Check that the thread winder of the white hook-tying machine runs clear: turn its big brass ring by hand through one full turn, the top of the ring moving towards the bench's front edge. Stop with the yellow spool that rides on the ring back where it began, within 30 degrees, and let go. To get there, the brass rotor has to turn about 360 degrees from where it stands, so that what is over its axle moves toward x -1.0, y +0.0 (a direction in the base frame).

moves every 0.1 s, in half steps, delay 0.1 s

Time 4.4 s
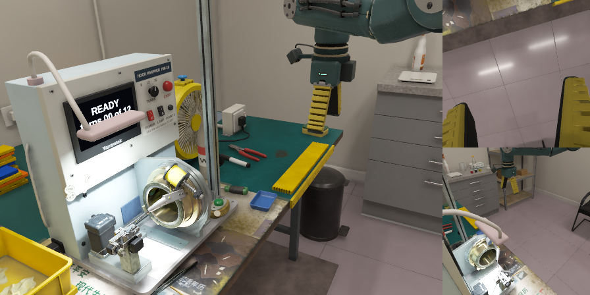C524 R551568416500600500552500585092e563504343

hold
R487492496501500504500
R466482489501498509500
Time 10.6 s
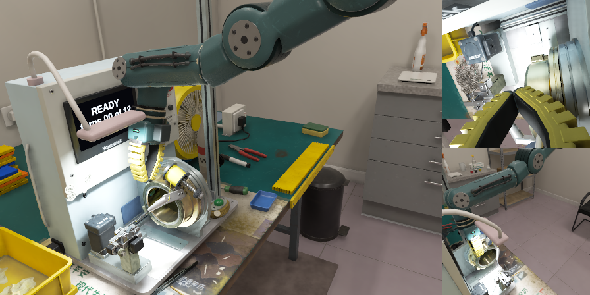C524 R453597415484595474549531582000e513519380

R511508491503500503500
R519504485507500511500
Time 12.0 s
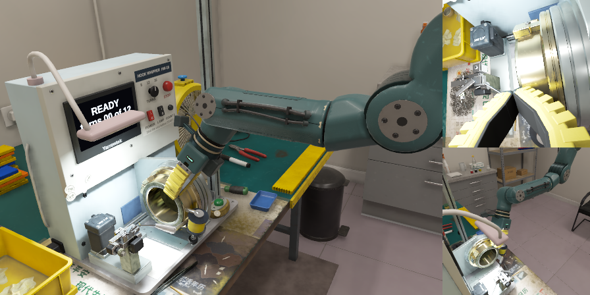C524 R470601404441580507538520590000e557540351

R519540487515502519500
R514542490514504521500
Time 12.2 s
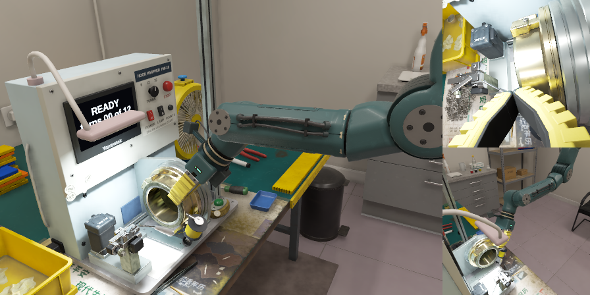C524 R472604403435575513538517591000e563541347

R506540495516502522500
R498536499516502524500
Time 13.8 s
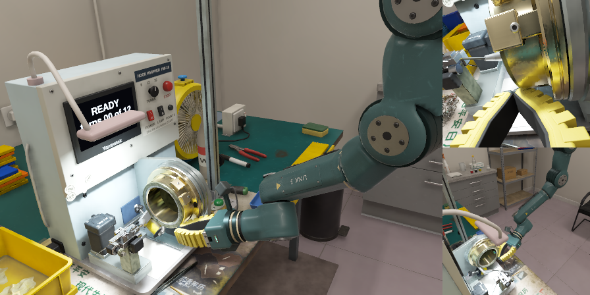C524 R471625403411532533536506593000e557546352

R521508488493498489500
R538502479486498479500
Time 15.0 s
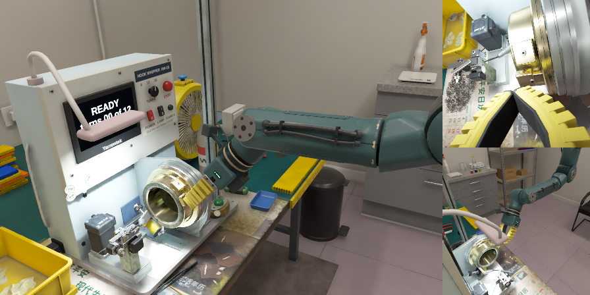C524 R479601401436576513538517591000e572543341

R452450531476496471500
R450458532476496471500
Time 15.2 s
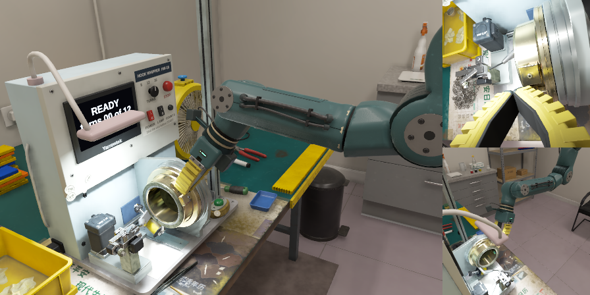C524 R475595404444582505539522589000e564543346

R445468535476496471500
R440478538476496469500
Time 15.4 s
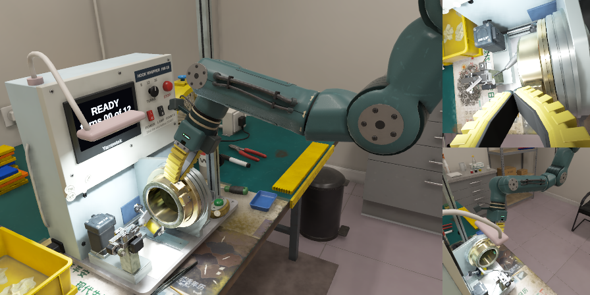C524 R469591407453588497540525588000e553542354

R438492537478498470500
R439506535478500470500
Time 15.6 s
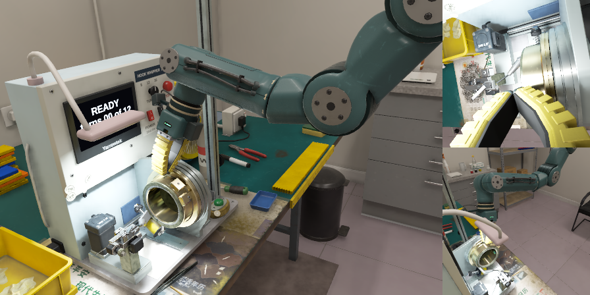C524 R462589412463592488542528586000e540539363

R450522524479500468500
R462526515482500471500e398412562
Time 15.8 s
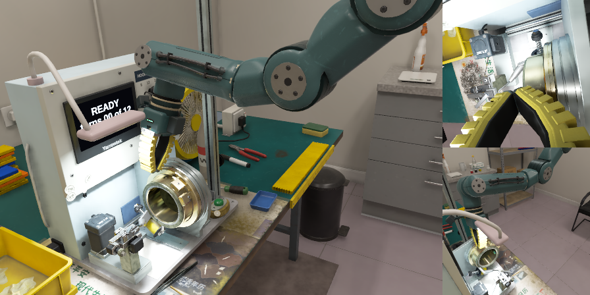C524 R456591415474594480546531583000e527532371

R484524499491500482500
R498520493497500495500
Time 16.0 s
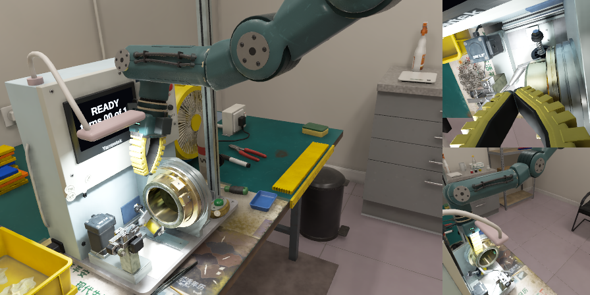C524 R453594416483595474549531582000e516523378

R510524488
R509518492
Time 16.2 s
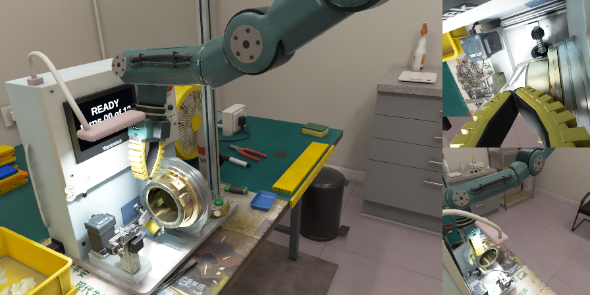C524 R453596415484595473549531581000e514521379

R511510491505500506500
R519506487507500511500
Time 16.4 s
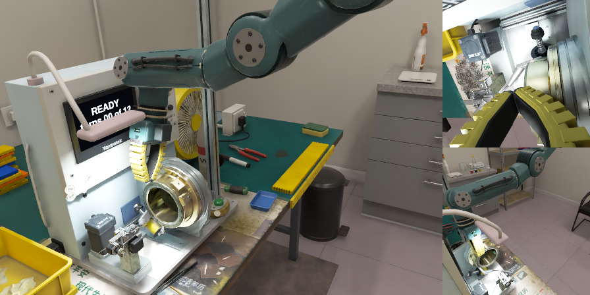C524 R453597415483595474549531582000e515522379

R529504480510500516500
R534506477513500519500
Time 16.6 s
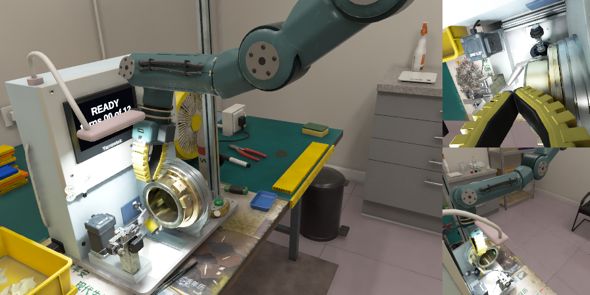C524 R455596414478595478547530583000e519526376

R537508476514500521500
R534512477514500523500
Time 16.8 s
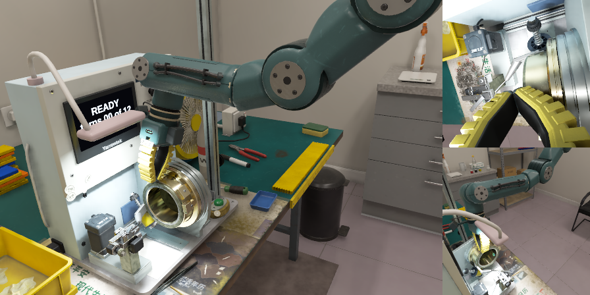C524 R458596412471594483545529585000e527532370

R534516477514502521500
R534520477514502521500
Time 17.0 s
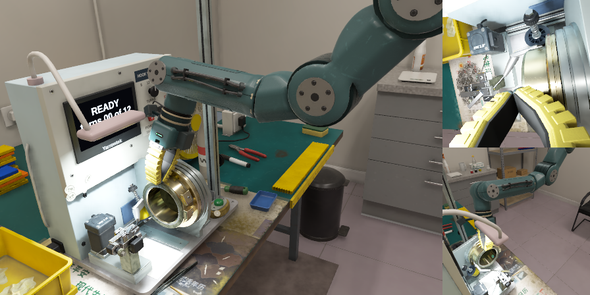C524 R461596410462592489542528586000e535536365

R534524479514500521500
R529526480515502519500
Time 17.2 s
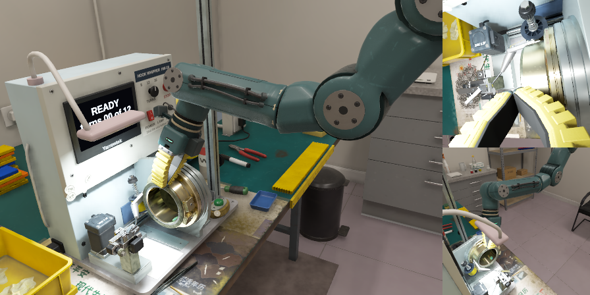C524 R464596408455589495540526588000e543539360

R526530483517502520500
R524532484516502522500
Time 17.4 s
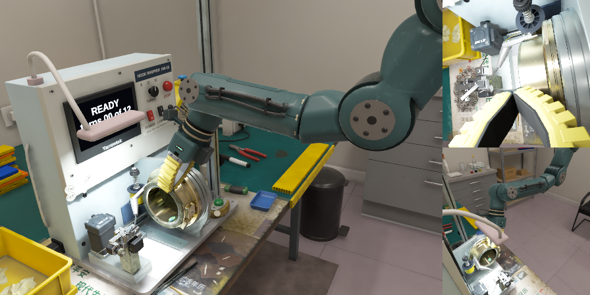C524 R467598406448586501539523589000e550541355

R521534486516502522500
R516532488518502522500
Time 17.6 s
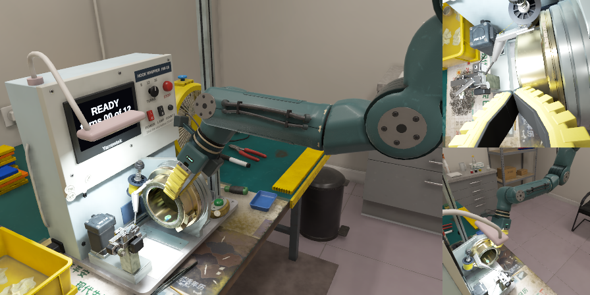C524 R470601404441581507538520590000e557542351

R519538487517504520500
R519544487515504519500
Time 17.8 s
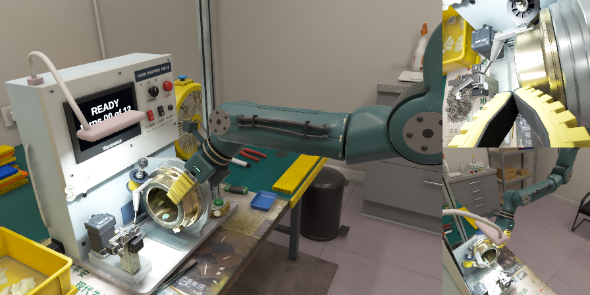C524 R472603403434574514538516591000e563543347

R509542492514502521500
R501536498514500523500
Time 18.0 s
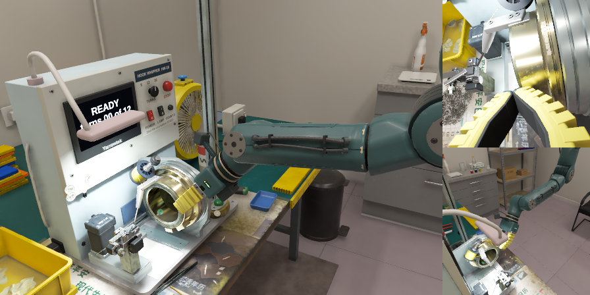C524 R475608401430568519538514591000e568543344

R496532501514500523500
R491532501514502523500
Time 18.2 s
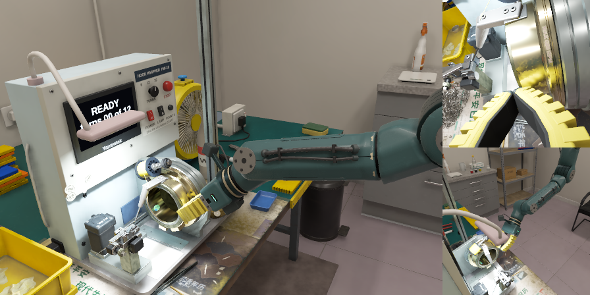C524 R475612401424561523537512592000e570543343

R488532505514502521500
R487530507513500519500
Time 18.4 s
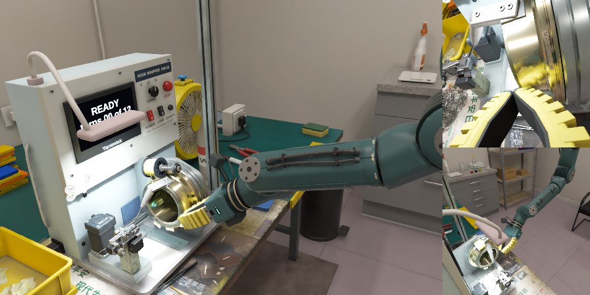C524 R475616401419553526537510592000e570544343

R486528506511500518500
R483526507511500518500
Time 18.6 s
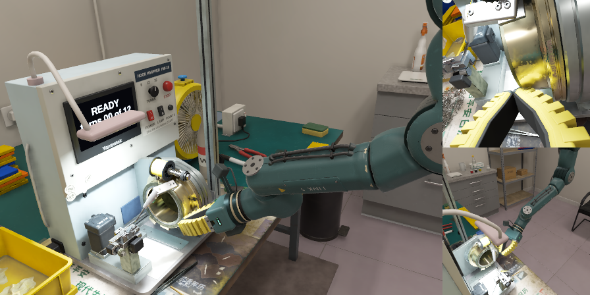C524 R474620401416546529537509593000e568545344

R482522509511500518500e464510528
R484514510510500516500e469506532
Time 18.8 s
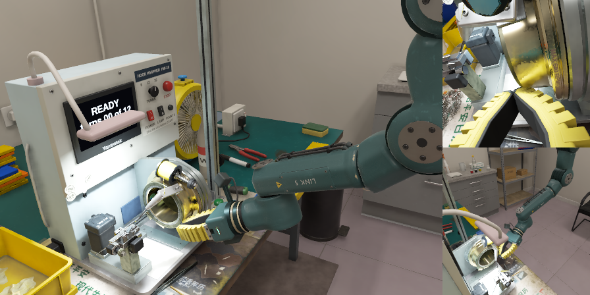C524 R473623402413539531536507593000e563546346

R489506509508500509500
R491500508503500503500
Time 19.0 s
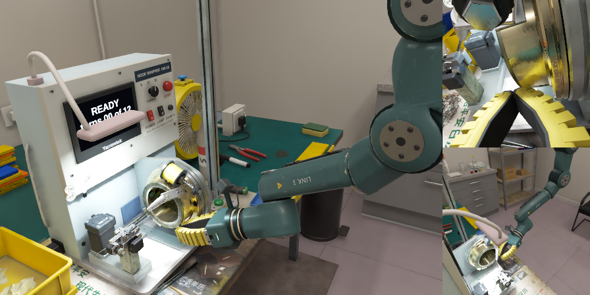C524 R472624402411533533536506593000e560547349

hold
hold
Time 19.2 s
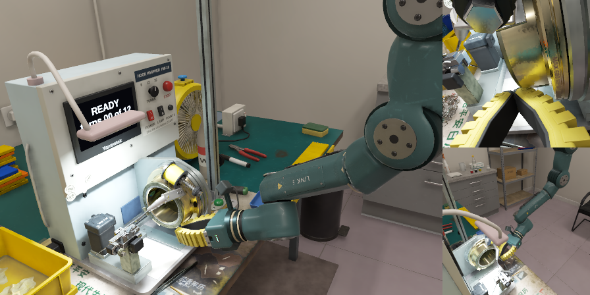C524 R472624403411532533537506593000e559547350

hold
R502502501
R512506495
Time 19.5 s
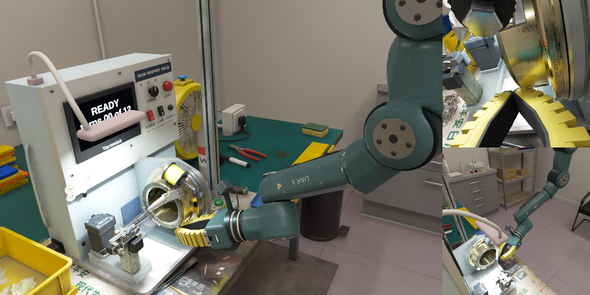C524 R472624403411533533537506593000e559547350

R538506485499500497500
R563502474495500494540
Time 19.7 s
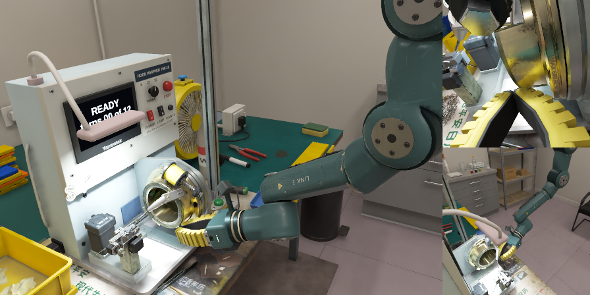C524 R473625403411532533537506593000e559547350

R575484467493500489540
R577466468490500484540
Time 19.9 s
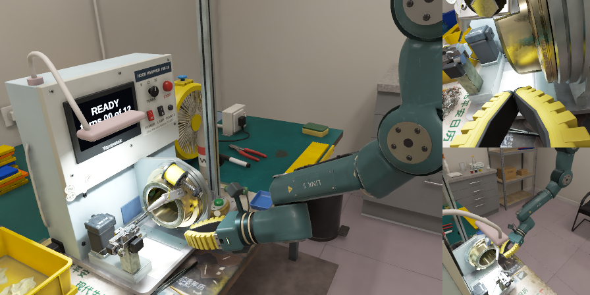C524 R479625400412535532536507593004e563546345

R580454467488500479540
R574446471486500477540
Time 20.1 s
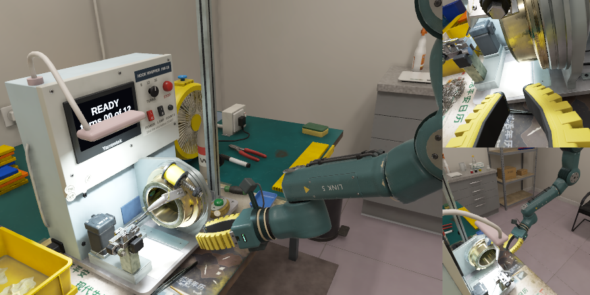C524 R488622396414541530536508593028e571545335

R562450478488502477540
R545460483491502482536
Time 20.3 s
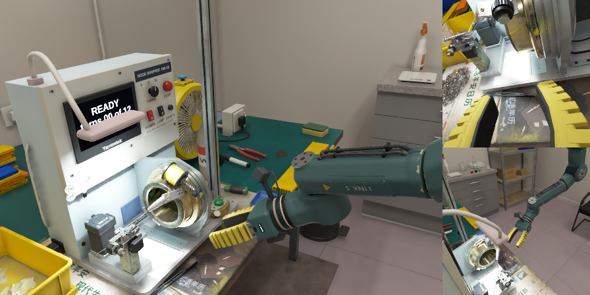C524 R496616393418550527537510593056e580541327

R524476491
R507492498499502497500
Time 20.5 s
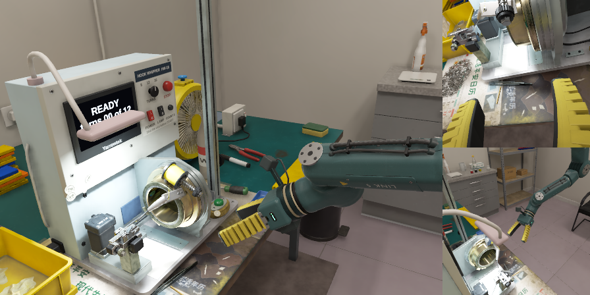C524 R502612390422557526538511592083e586538324

hold
hold
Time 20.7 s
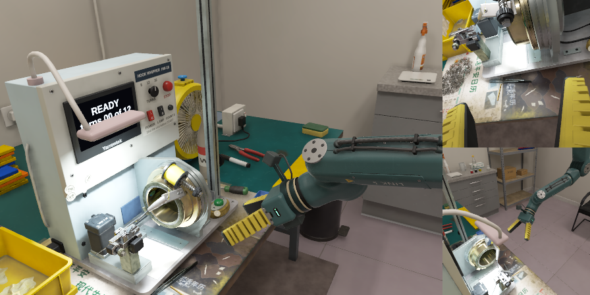C524 R503610390423558526539511592092e587537324

hold
hold
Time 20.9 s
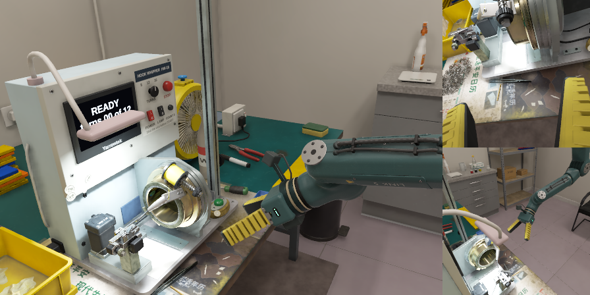C524 R503611390423558526539511592092e587537324

hold
hold
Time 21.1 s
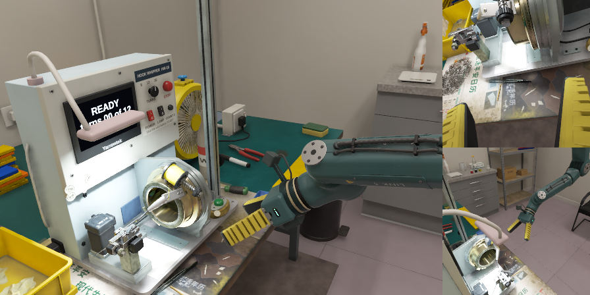C524 R503611390423558526539511592092e587537324

hold
hold
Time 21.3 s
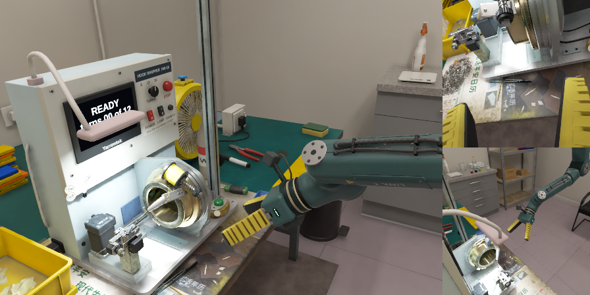C524 R503611390423558526539511592092e587537324

hold
hold
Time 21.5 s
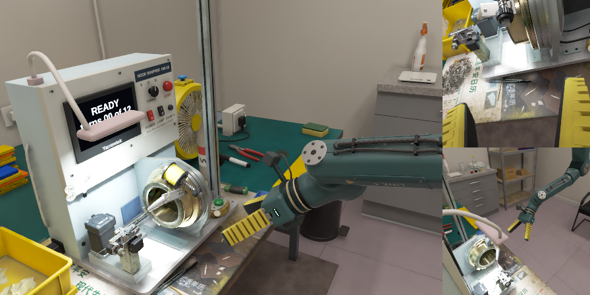C524 R503611390423558526539511592092e587537324

done
